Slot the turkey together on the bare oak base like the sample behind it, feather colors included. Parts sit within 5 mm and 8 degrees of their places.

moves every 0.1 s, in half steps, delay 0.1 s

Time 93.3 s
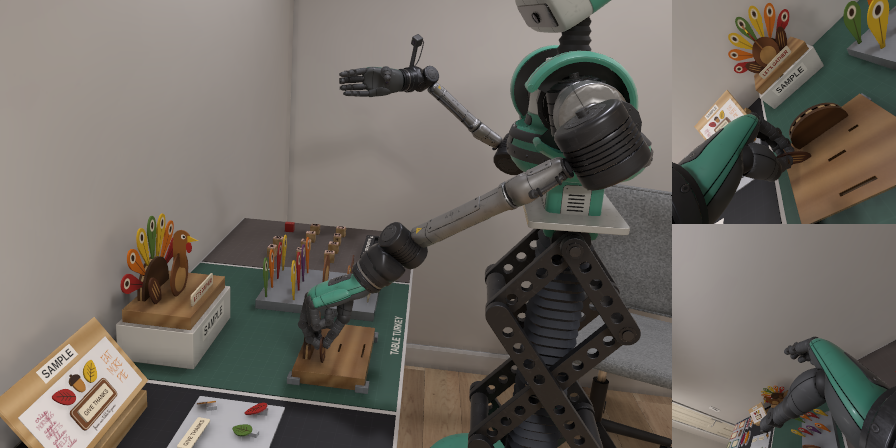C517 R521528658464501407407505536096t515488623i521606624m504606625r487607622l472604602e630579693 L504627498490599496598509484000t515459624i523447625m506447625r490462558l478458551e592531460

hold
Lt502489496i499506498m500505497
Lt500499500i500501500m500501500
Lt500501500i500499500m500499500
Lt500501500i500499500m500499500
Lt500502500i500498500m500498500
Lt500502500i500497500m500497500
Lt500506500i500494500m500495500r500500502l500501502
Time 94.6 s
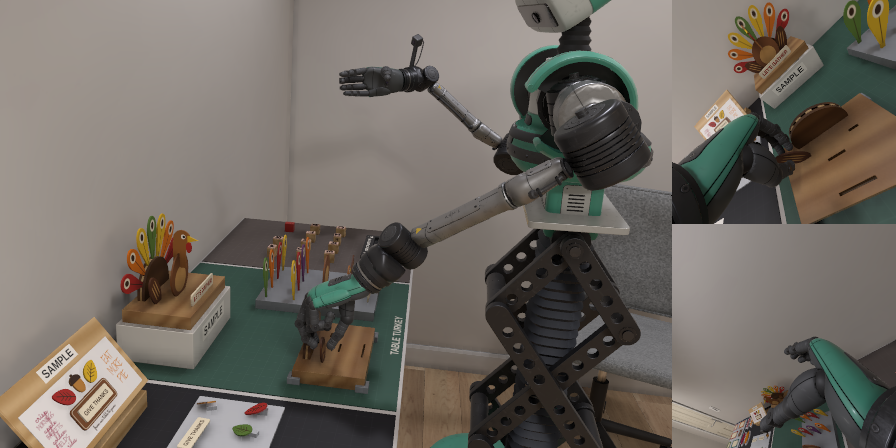C517 R521528658464501407407505536096t515488623i521606624m504606625r487607622l472604602e630579693 L504627497490599496598509484014t514468624i523439626m506439625r490461563l479461557e592531460

Lr500499501
Lr500499501l500500502
L500492500l500500501
L500476500r500499501
L505460509r500499501
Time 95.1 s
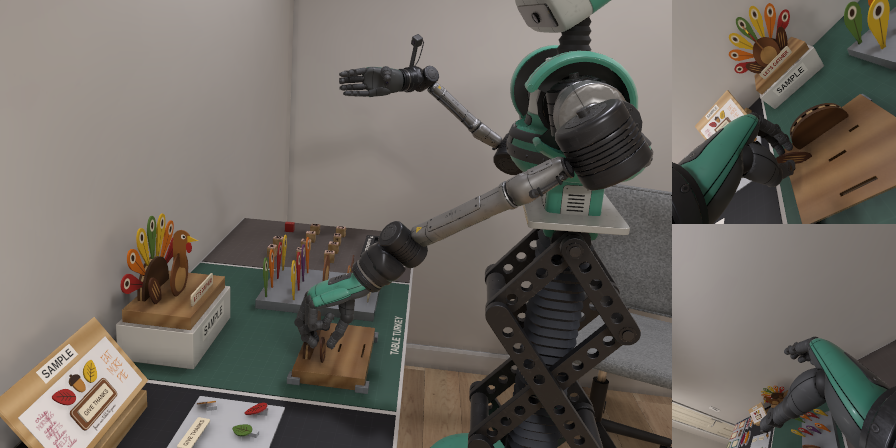C517 R521528658464501407407505536096t515488623i521606624m504606625r487607622l472604602e630579693 L504625497490599496598509484014t515468624i523439626m506439625r490460565l479461559e593531460

L510450526
L519454551498500501500
L526472580
L528494600496500501500
L524508610494500502500
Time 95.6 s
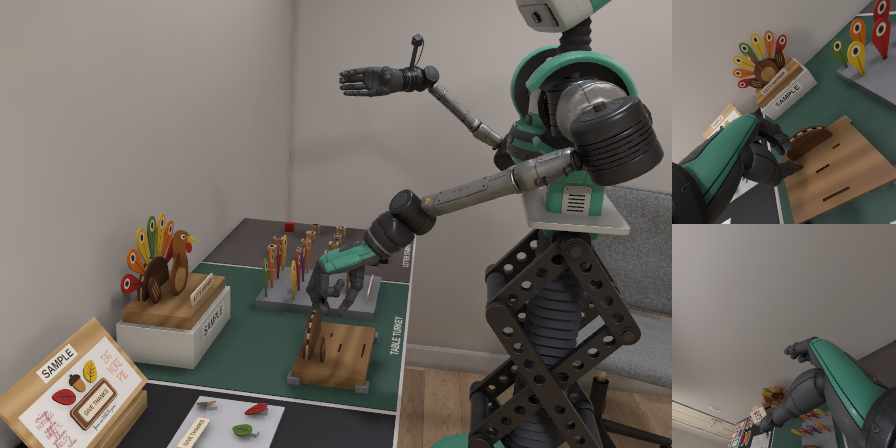C517 R521528658464501407407505536096t515488623i521606624m504606625r487607622l472604602e630579693 L509616514490599494598509484014t515467624i523439626m506439625r490460566l479461560e593530460

L518516611
L512522611496502499500
L512524609494502500500e403532547
L518520609494500502500e404532558
L526514609494500502500e412534564
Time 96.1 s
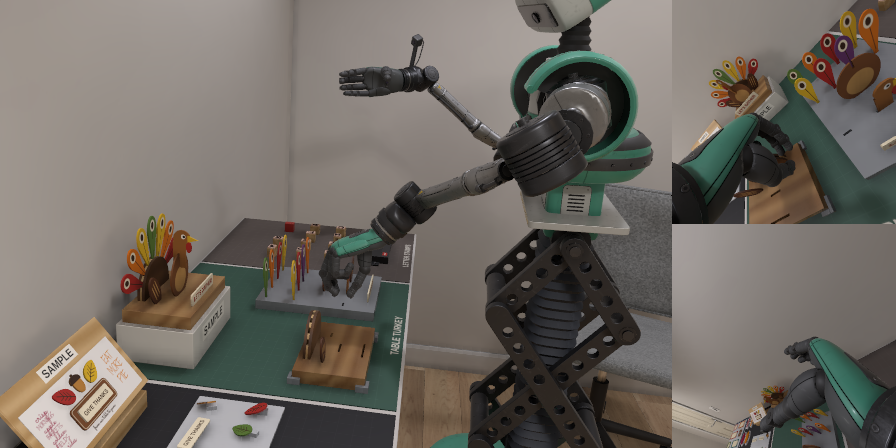C517 R521528658464501407407505536096t515488623i521606624m504606625r487607622l472604602e630578693 L514621543489599489598509483014t515467624i523439626m506439625r490460566l479461560e570538470

L534510607e422536569
L538504601496500501500e431534570
L545502589496500501500e442534573
L545504574e457532565
L539510560498502501500e468528555
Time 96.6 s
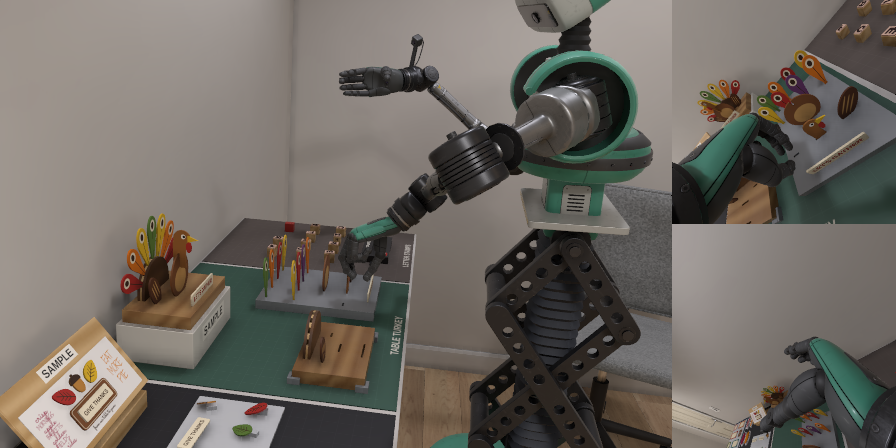C517 R521528658464501407407505536096t515488623i521606624m504606625r487607622l472604602e630579693 L525623568488598486598510483014t515467624i523439626m506439625r490460566l479461560e553547489

L529514541
L517516522498500499500
L508516506
L502508501500500500500
hold
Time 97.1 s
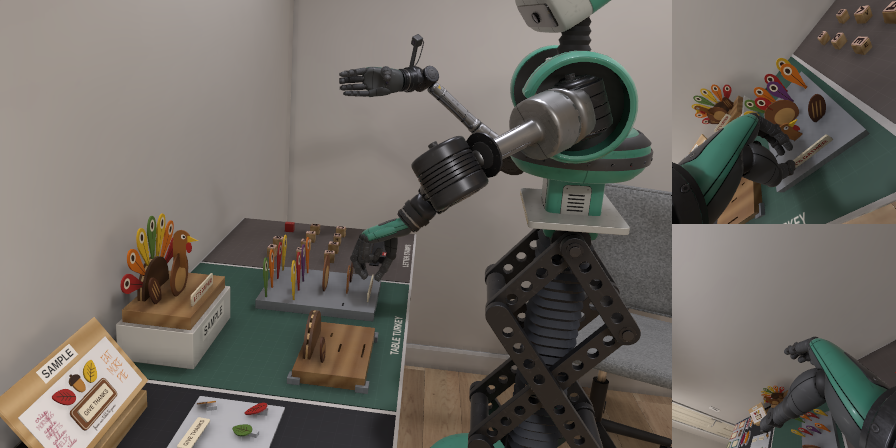C517 R521528658464501407407505536096t515488623i521606624m504606625r487607622l472604602e630579693 L529626574488598484598509482014t515467624i523439626m506439625r490460566l479461560e550552496

L500500500
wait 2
L499516502
L499530504501498498500
L501532504
L500526500
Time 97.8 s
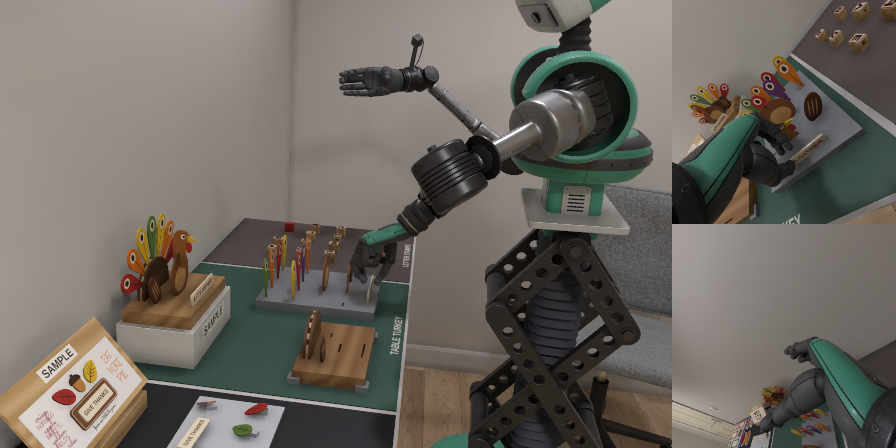C517 R521528658464501407407505536096t515488623i521606624m504606625r487607622l472604602e630579693 L529630575489598485598508483014t515467624i523439626m506439625r490460566l479461560e550554497

L502516499
hold
hold
hold
Lt500496500i500506499m500504500
Li500506499
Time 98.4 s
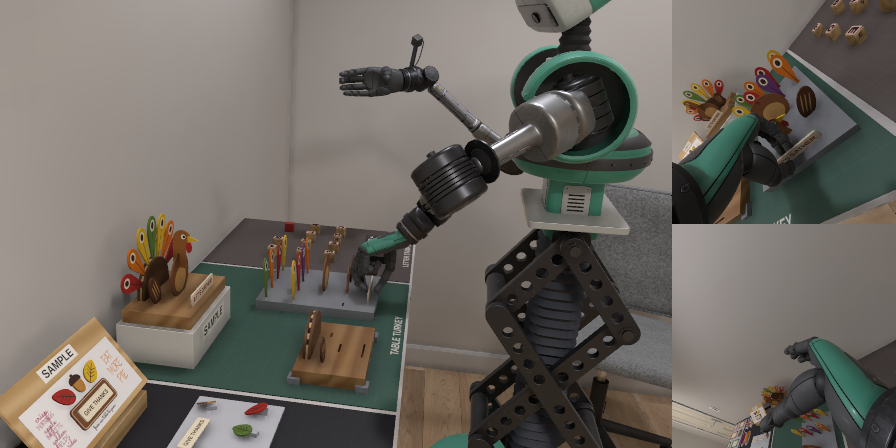C517 R521528658464501407407505536096t515488623i521606624m504606625r487607622l472604602e630579693 L529633575489598485598508483012t515467624i523440625m506440625r490460566l479461560e550555498

Lt500496500i500505500m500504500
Lt500496500i500504500m500504500
Li500504500m500504500
Lt500496500i500505500m500505500
Lt499500500i500501500m500502500
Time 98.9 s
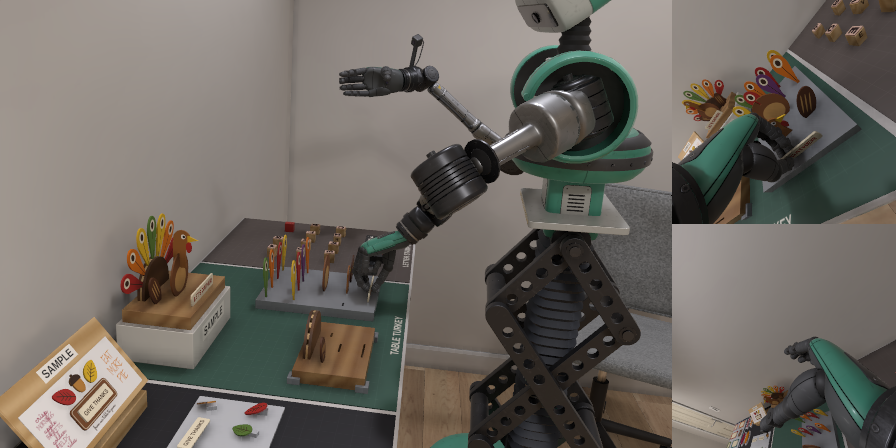C517 R521528658464501407407505536096t515488623i521606624m504606625r487607622l472604602e630579693 L529633575489598485598508483001t515462625i524446626m506446625r490460566l479461560e550555498

Lt501492497i499504498m500502498r500500499l500500499
Lt502483493i498507496m500506496r500500497l500500497
Lt503478490i497511495m499509495l501500497
Lt502480491r500500497
Lt502481492r500500497l501499498
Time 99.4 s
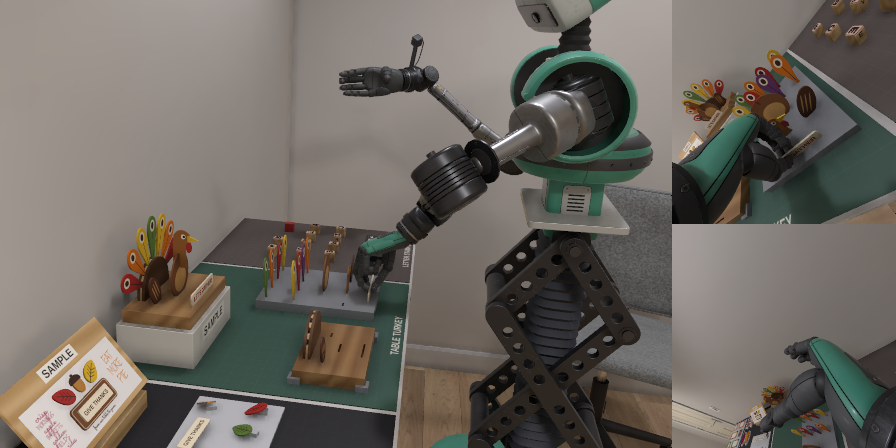C517 R521528658464501407407505536096t515488623i521606624m504606625r487607622l472604602e630579693 L529633575489598485598508483000t515459623i523447625m505446625r491460563l479461557e550555498

Li497512495l501500498
Lr500500497l500500498
Ll500500498
Lr499500497l500500498
hold
Lr500499498l500499498
L500492500
L500478500
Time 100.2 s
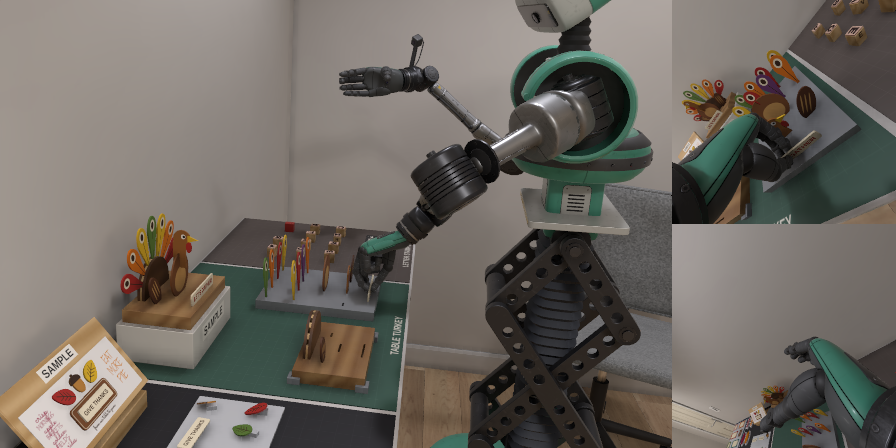C517 R521528658464501407407505536096t515488623i521606624m504606625r487607622l472604602e630579693 L529633575489598485598508483000t515459623i523447625m505447625r490460557l479460552e550555498

L496462495r499499499l500499499e499480488
L493452483e501468477
L482462461e513464459
L469484436t502481492r500498499e528466440
L462500415e544468429
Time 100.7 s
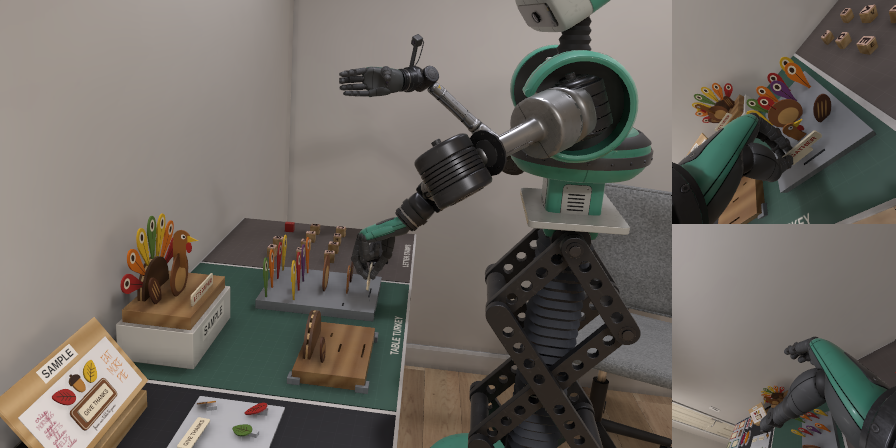C517 R521528658464500407407505536096t515488623i521606624m504606625r487607622l472604602e630578692 L526624569489598485598508483000t515459623i522447625m505447625r490458556l478459551e553547489

L461506405e554470428
L467506401e561468430
L474504399e566468434
L482498399
L486494398
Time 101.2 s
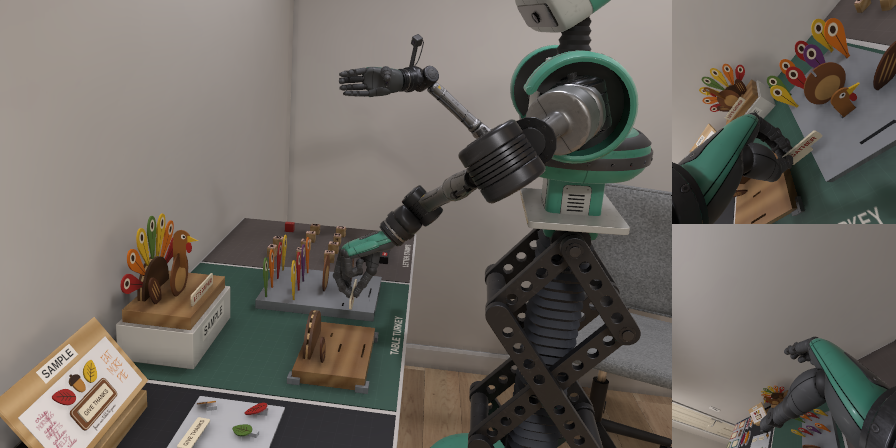C517 R521528658464501407407505535096t515488623i521606624m504606625r487607622l472604602e630578692 L517625543489598485598508483000t515459623i522447625m505447625r490457556l478459551e570539471

L493492398
L499490398499498498500
L505488405
L512488415
L517498432
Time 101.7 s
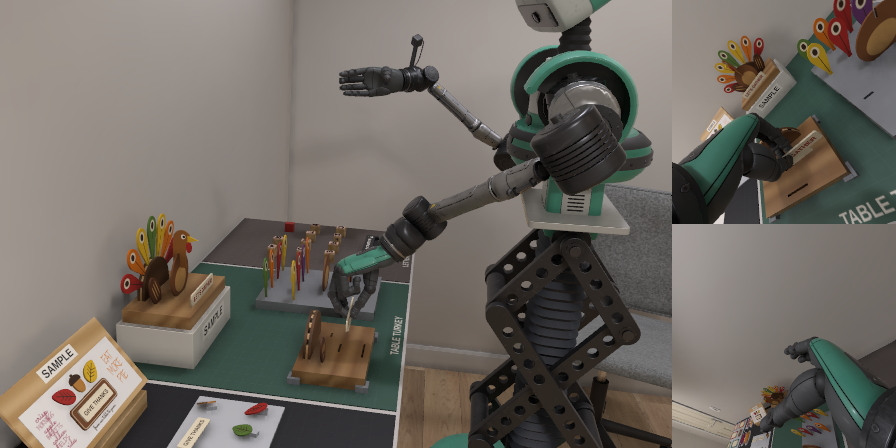C517 R521528658465501407407505535096t515488623i521606624m504606625r487607622l472604602e630578692 L516623517490598485598508483000t515459623i522447625m505447625r490457556l478459551e592531460

L522510454t501482492
L521518473
L516520491
L508514500500500500500
L502506501
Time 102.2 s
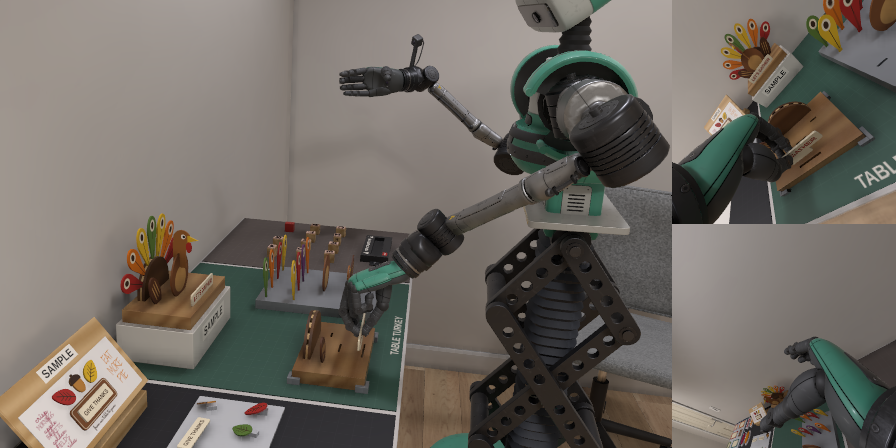C517 R521528658464501407407505536096t515488623i521606624m504606625r487607622l472604602e630578692 L521626508490598485598508483000t515459623i522447625m505447625r490457556l478459551e597530459

hold
hold
Lr500502501
hold
Lr500502501
Lr500502501
Lr500502501
Lr500502501
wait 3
L501500502
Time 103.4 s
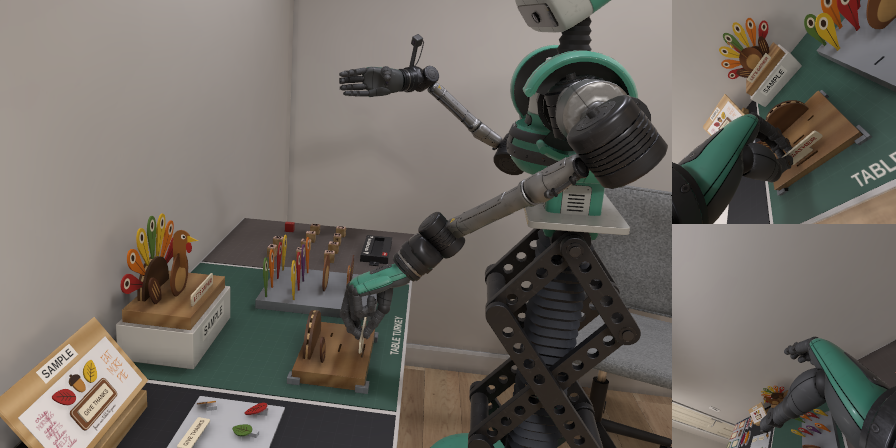C517 R521528658464501407407505536096t515488623i521606624m504606625r487607622l472604602e630578692 L521627508490598485598508483000t515459623i522447625m505447625r490461558l478459551e596530459

L502502501500502500500
L507504502
L507506502501502502500
L505506503
L502504499
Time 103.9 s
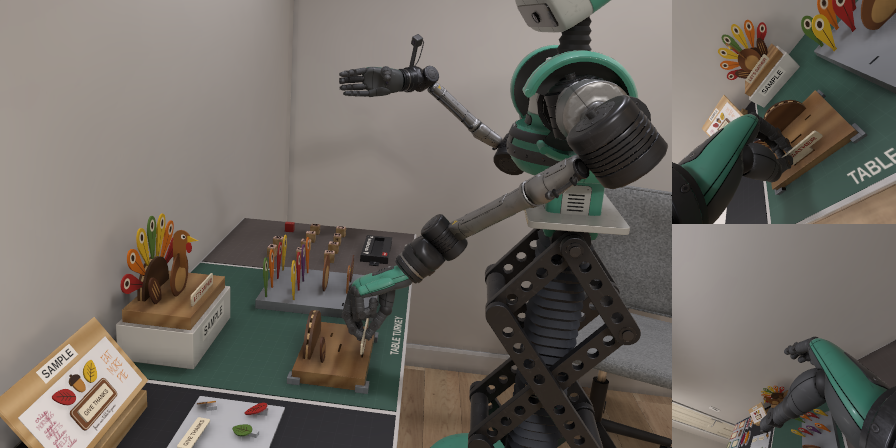C517 R521528658464501407407505536096t515488623i521606624m504606625r487607622l472604602e630578692 L522628509489598486598509482000t515459623i522447625m505447625r490461558l478459551e596530459

L498504499
L497504497
L498504499
L498504499
L498504499
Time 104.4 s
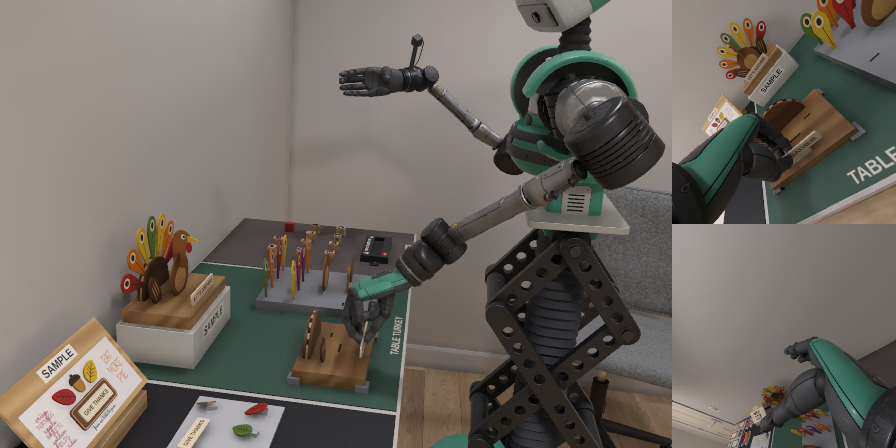C517 R521528658464501407407505536096t515488623i521606624m504606625r487607622l472604602e630578692 L522629508489598486598509482000t515459623i522447625m505447625r490461558l478459551e596530459

L498506499
L499508498
L500510500
L502512499
L502512499
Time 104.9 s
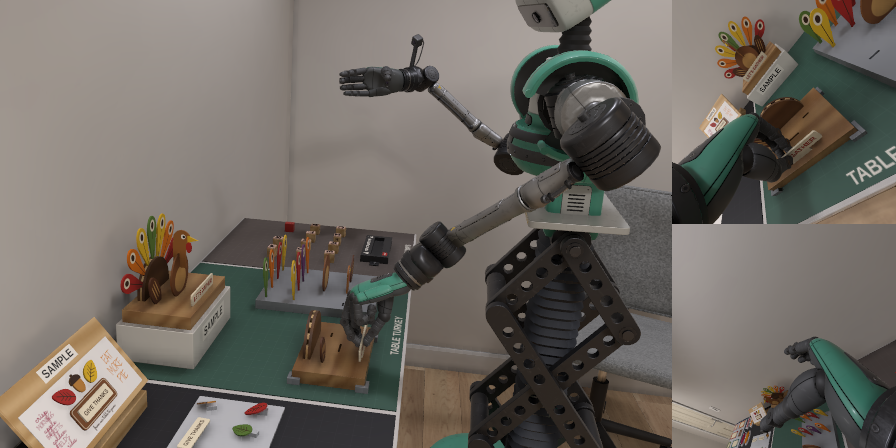C517 R521528658464501407407505536096t515488623i521606624m504606625r487607622l472604602e630578692 L522631508489598486598509482000t515459623i522447625m505447625r490461558l478459551e594531460

L502512501
L502512501
hold
hold
L500500500
